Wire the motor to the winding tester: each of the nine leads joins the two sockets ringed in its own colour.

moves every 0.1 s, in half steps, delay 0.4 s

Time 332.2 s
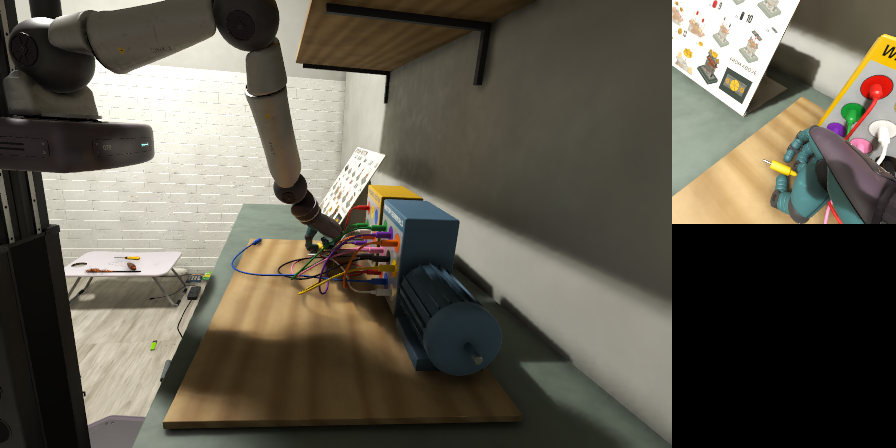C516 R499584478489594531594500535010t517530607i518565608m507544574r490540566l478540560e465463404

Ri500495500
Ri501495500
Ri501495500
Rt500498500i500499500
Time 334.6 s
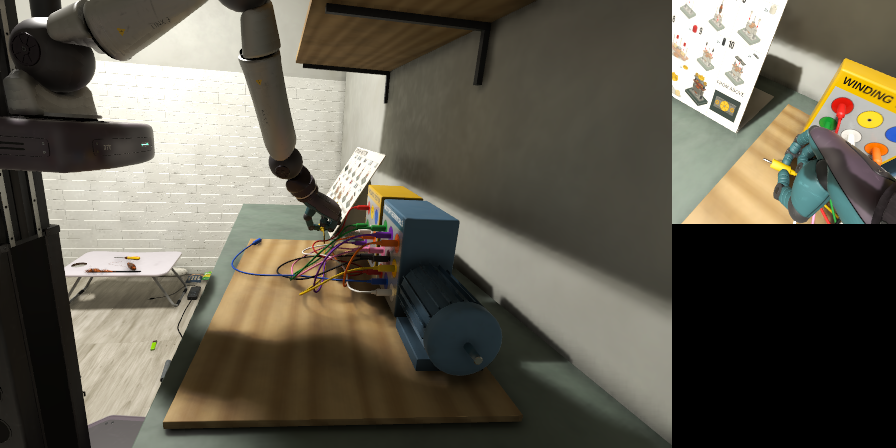C516 R498567478492594534599504513000t517536606i519556608m507545562r490542555l478542550e458440415

R497442482500568510500t506528478i507473477
R500444478502566510500e453460538
R501450473502566510500e471472508
R505456465504566509500
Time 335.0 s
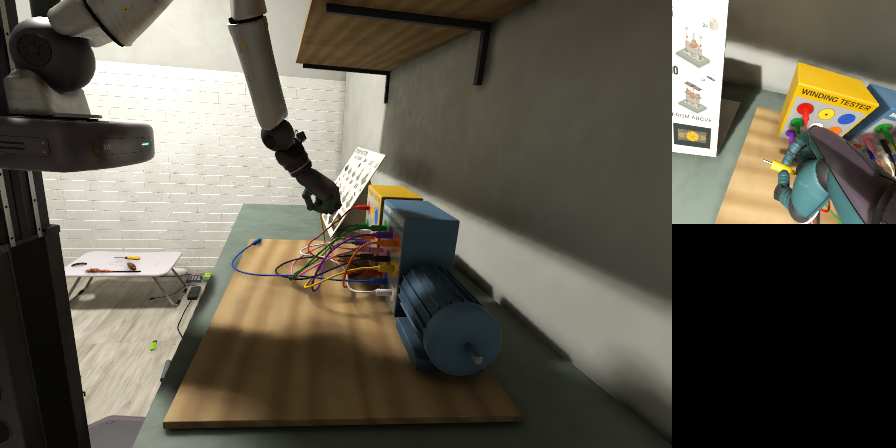C516 R498556476501594534595509472000t517536606i519556608m507545562r490543555l478542550e447425432

R509468460504566509500
R514482454504568509500t504526480i506473478
R523498450506568508500t504524483i506475481
R533512453506566505500t503521487i505478485m500501499r500501499l500500499
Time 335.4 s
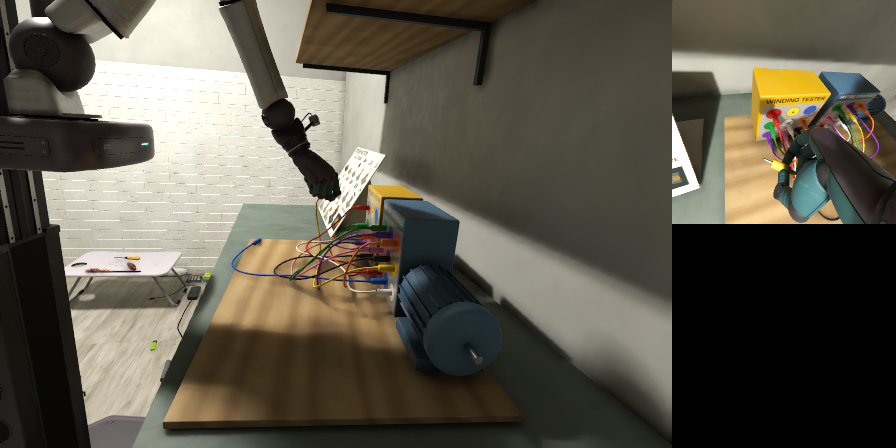C516 R499546472509594533575515436000t518537605i519556608m507545562r490543555l478542550e440419435

R544530458506566505500t503517490i504482488m500501498l500501499
R556544466506564505500t502514492i503485491m500500499
R561550475505552504500l500500501
R556544486
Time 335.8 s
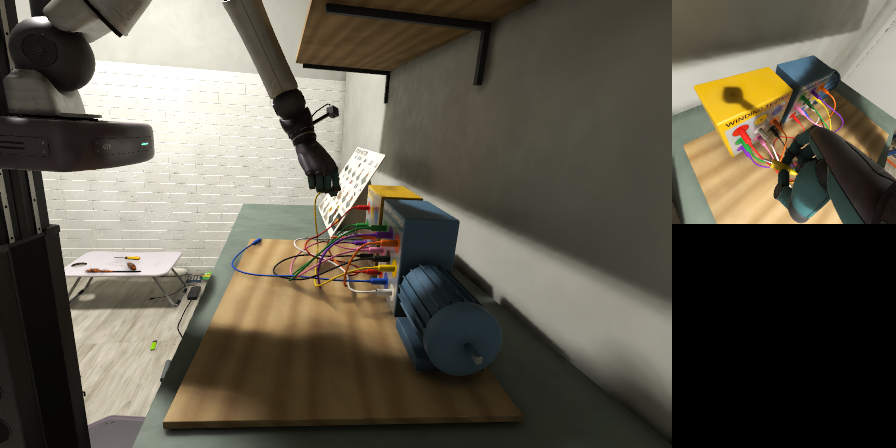C516 R503544463519593530538521410000t517537606i519556608m507545562r490543555l478542550e442421433

R537528494t503518489i504482488m500500501r500499501
R518514497
Rt502515492i503485491
R499500498502500499500
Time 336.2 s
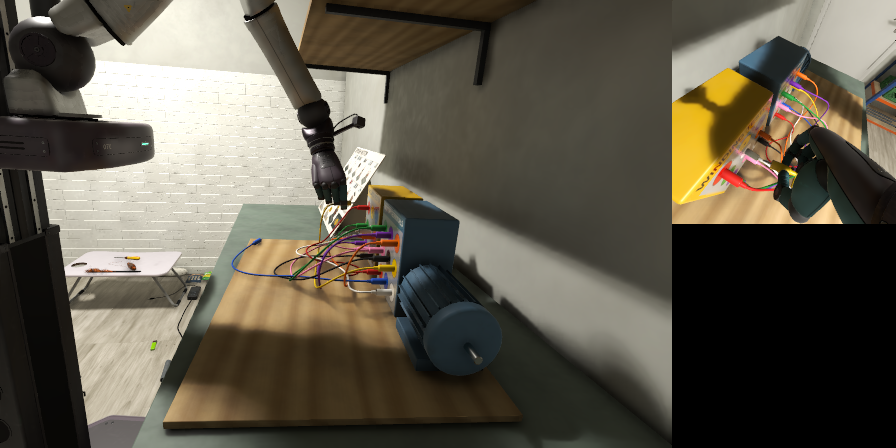C516 R513551458526593526508525403000t517536606i519556608m507545561r490544555l478543550e451432433

Rm500500501
hold
hold
hold
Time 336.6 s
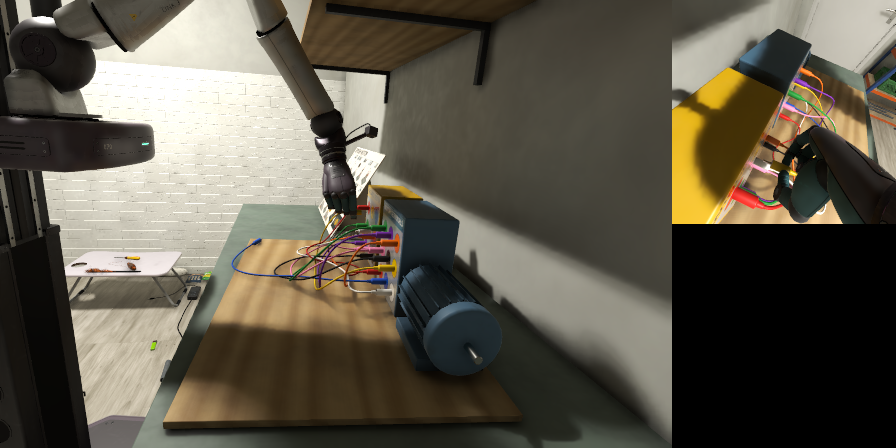C516 R517554458526593526506525403000t517536606i519556608m507545562r490543556l477542551e453435433

R503494498498506501500
R510492498497512502500
R512492499497512502500
R512494499
R509496499
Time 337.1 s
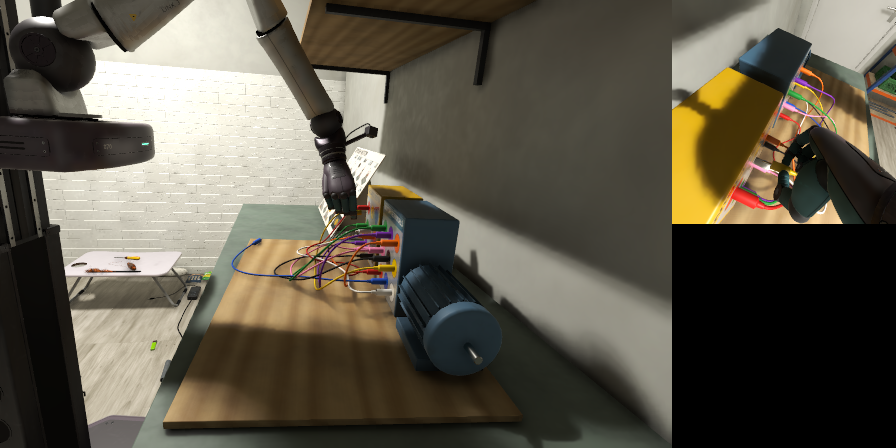C516 R517554458527593526505525403000t517536606i519556608m507545563r490543556l477542551e453435433

R508498497
R509498499
R512498499
hold
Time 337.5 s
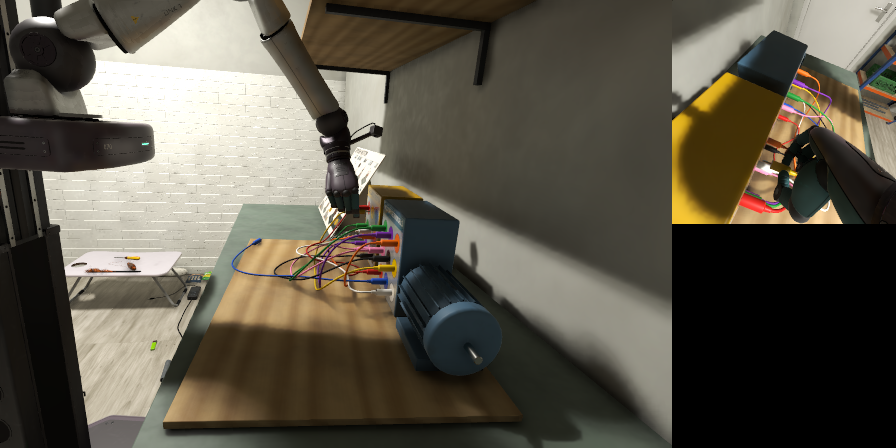C516 R519553458527594523500524403000t517536606i519556608m507545563r490543556l477542551e454437434

hold
R502498499500500500500t504518490i504482488
Rt504521487i504480485
Rt505523484i506478482
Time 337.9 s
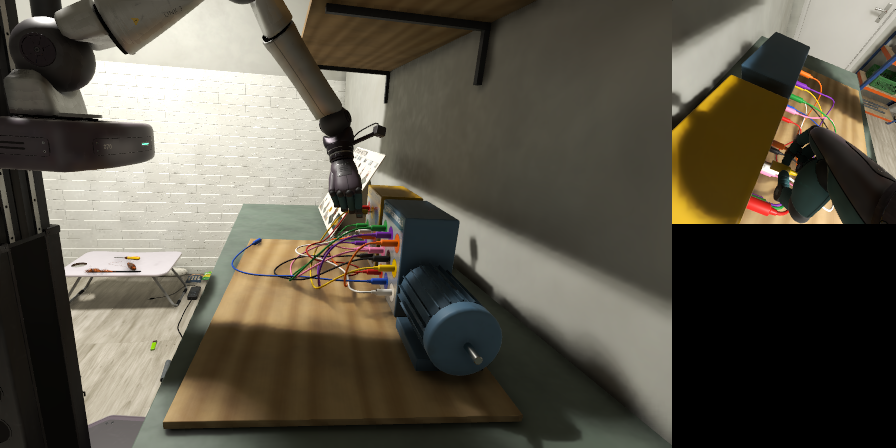C516 R521553458527594523499524403000t516536606i519556608m507545563r490543556l477542551e455438434

R502496499t505527480i506475478
R506496498t506529478i507473477
R512496499
R516496499
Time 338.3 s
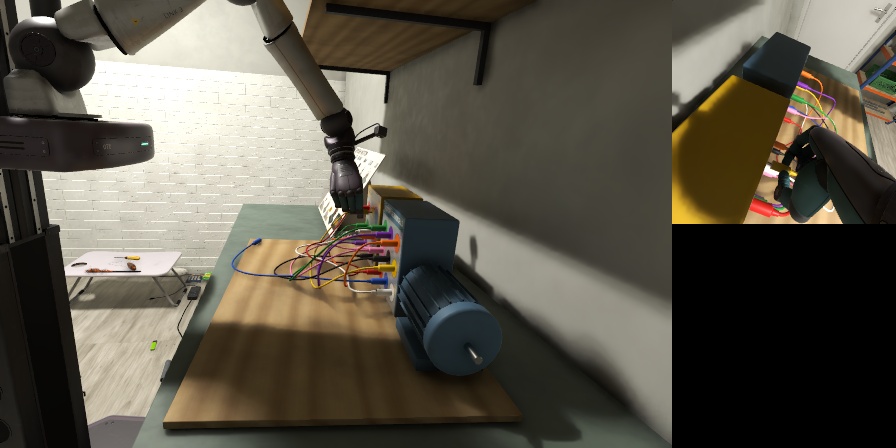C516 R521553458526594523499524403000t517536606i519555608m507545563r490543556l477542551e455438434

R519496499
R519496499
R522496500
hold
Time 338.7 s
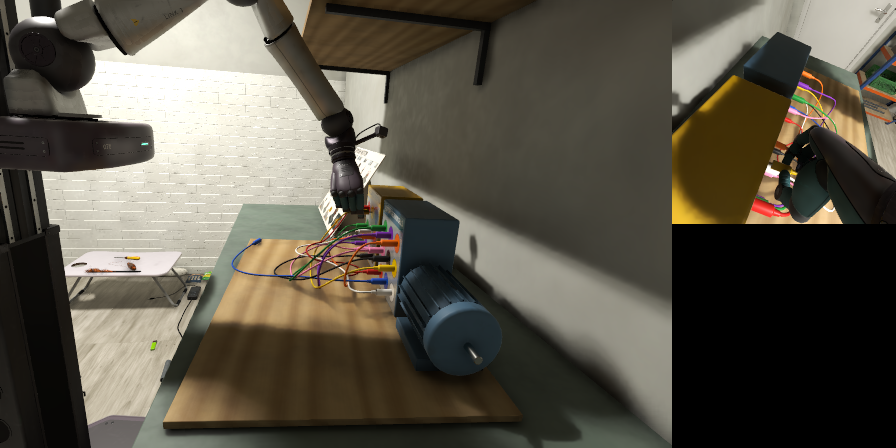C516 R522553458526594523499524403000t516537606i519556608m507545563r490543556l477542551e455439434

hold
hold
R506496498t506521486i505477484
R499496498500500500500t503508496i502491496
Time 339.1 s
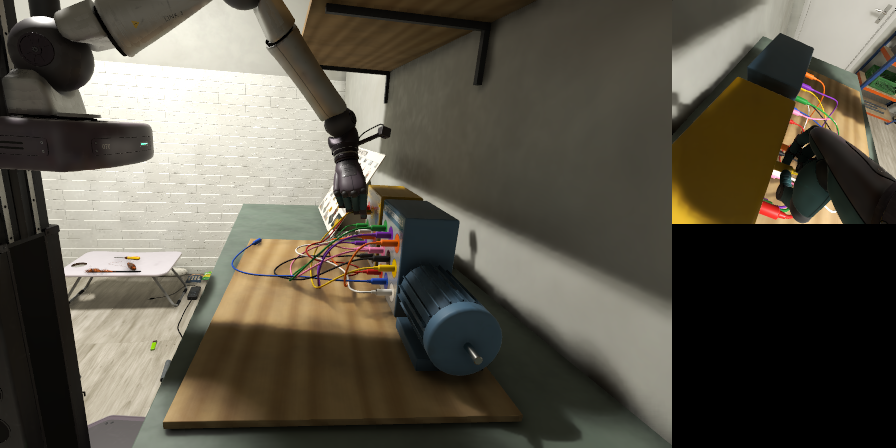C516 R523554458526594522499523403000t514538605i519556608m507545563r490543556l477542551e456440434

R497498500t500499500i500501500
R494498499t500497500i499503500
R486500498t500495500i499504499e493492507
R475500496t502494502i499506499m500499505r500498504l500500503
R468500496t504494501m500498507r500499504l501499503
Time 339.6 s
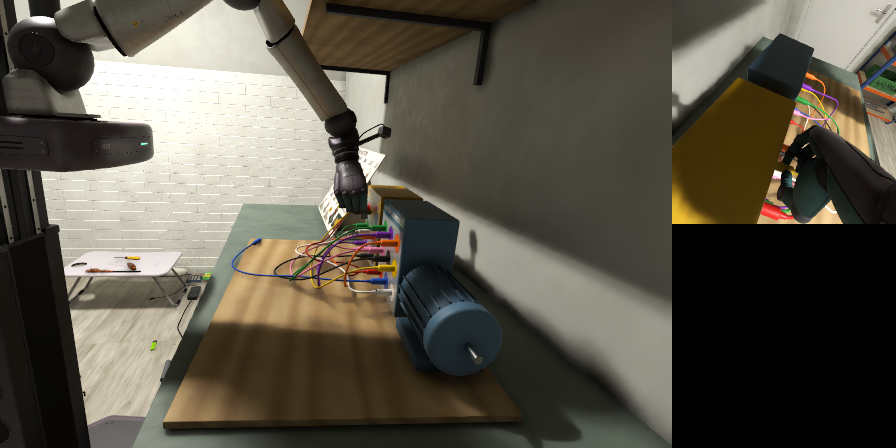C516 R523553458527594522499523403000t513537605i519557609m507545563r490543556l477542551e456440434

R471498496t504498501i500502500m500498507r500498507l501498504
R482498498t502501500m499500506r500500504l501497506
Rt501502500m499500505r500500504l501497504
R496500498r500500502l501499504
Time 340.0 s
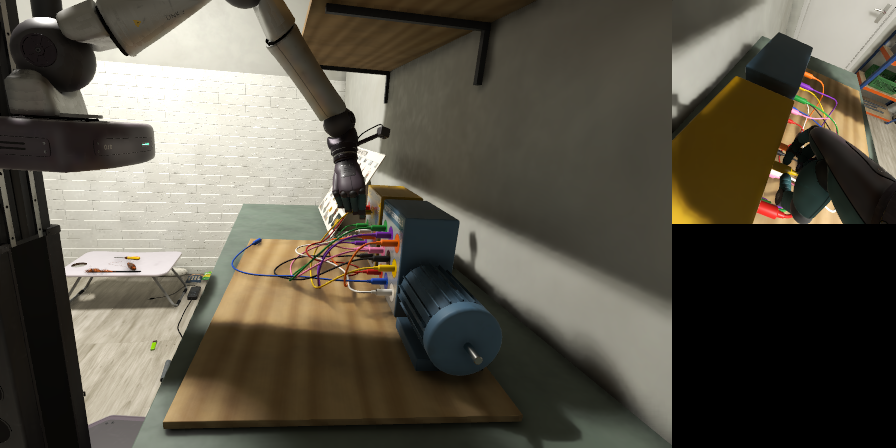C516 R520554458526594522499523403009t515530606i518563608m507544567r490542559l478542553e454438435

Rm500500502r500500502
hold
Rr500499501
Rr500499501
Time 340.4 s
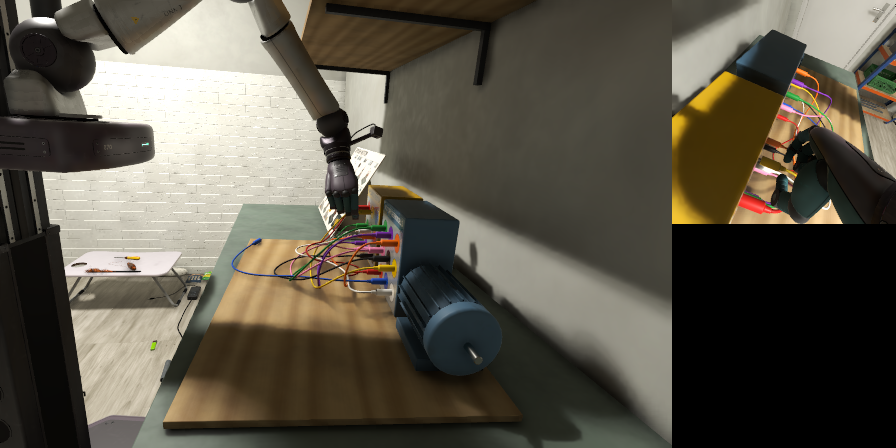C516 R518554458526594522499523403008t517531606i518563608m506543573r490541563l479539558e454437435

hold
Rr500500501
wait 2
Rt500505500i500495500
hold
Rt500504500i500495500
Ri501495500
Rt500501500i501495500
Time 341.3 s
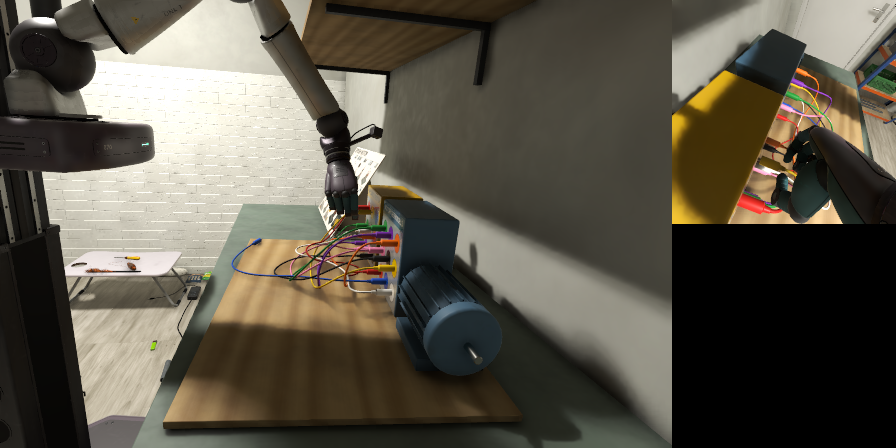C516 R518554458526594522499523403007t517531606i518563608m506543574r490540566l479539559e454437435

Rt500496500i501495500
Rt500496500i500495499
Rt500501499i500498498r500500499
Rt501507497i501496496m500500497r500500497l500500498
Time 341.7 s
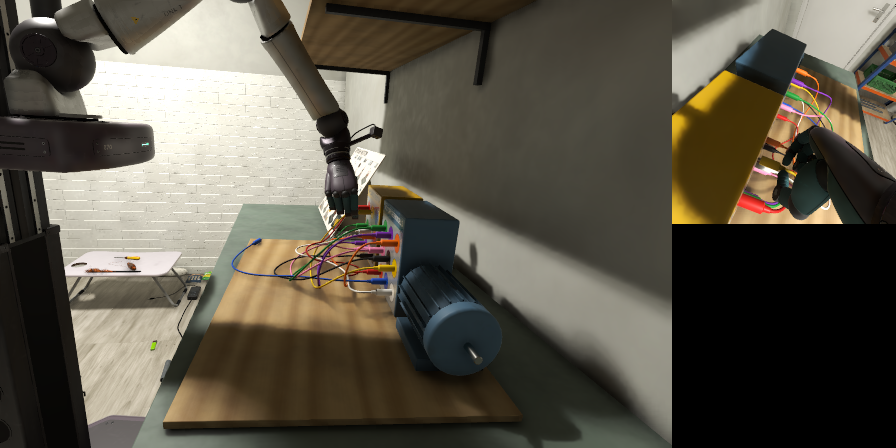C516 R518554458526594522499523403000t517536606i519557608m506543574r490540566l479539559e454437435

Rt501509496i501494496
Rt501508497m500500497r500500497l501500497
Rm500500497r500500497
R502498499i501494497m500500497l501501497
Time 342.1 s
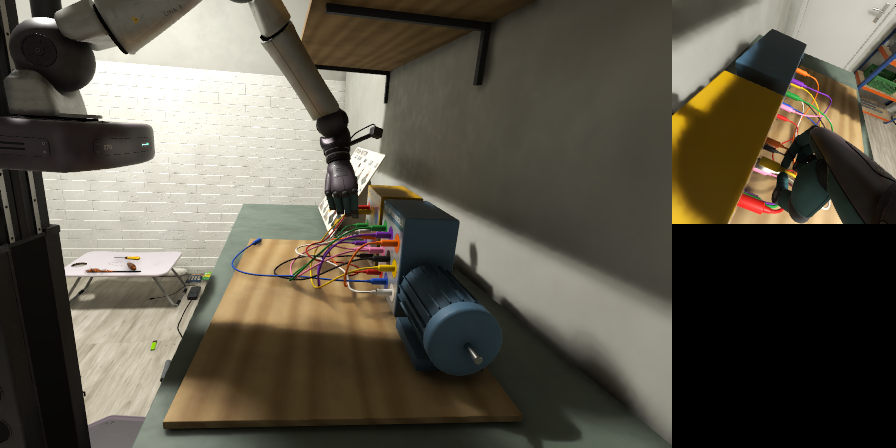C516 R518554458526594522499523403000t518535606i519553607m506544573r490540565l479539559e454437435

R504498499t501507497m500500497r500500497
R509496499i501493497m500500497r500500497l500500498
R513496498m500500497l500500498
R517496500m500500497r500501497l500500498
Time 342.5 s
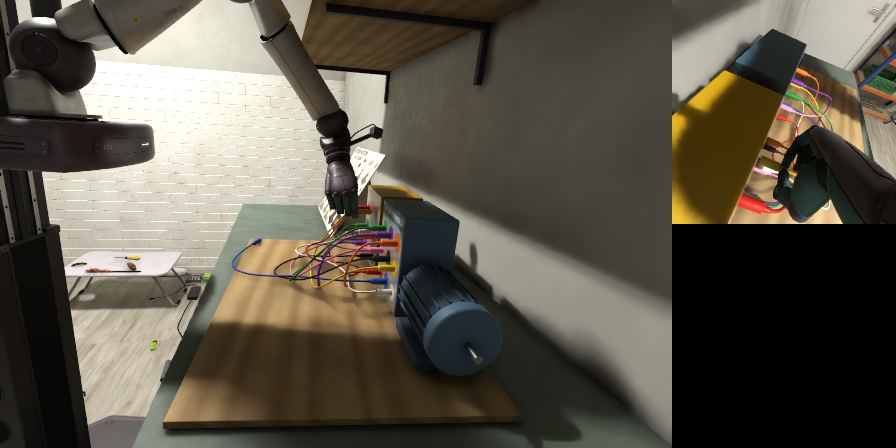C516 R518554458526594522499523403000t518537606i519553607m506544570r490540562l479539556e454437435

R519496499
R520496501t502505498i501495497m500501498l500501499
Rt502503499i501496498m500501500r499501500l500501500
hold
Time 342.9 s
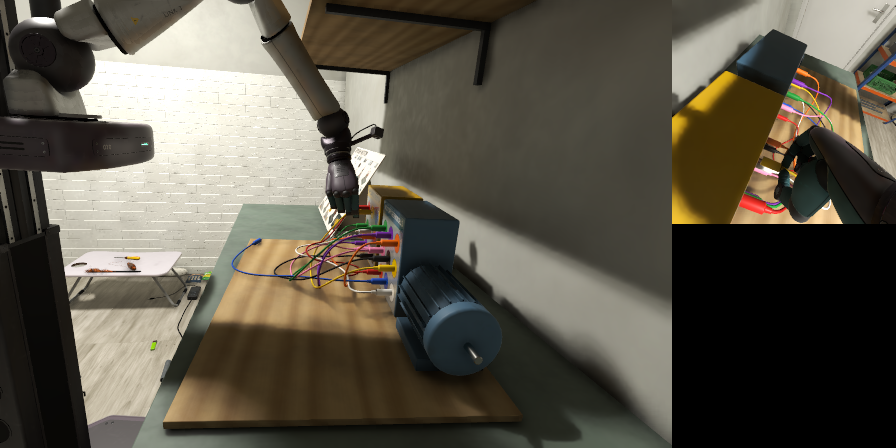C516 R519554458526594522499523403000t517537606i519552608m506544566r490540558l479540553e454438435

Rt501504498i501494497m500500502r500501501l500500501
hold
Rt501506498i501493497m500499500
R512494499
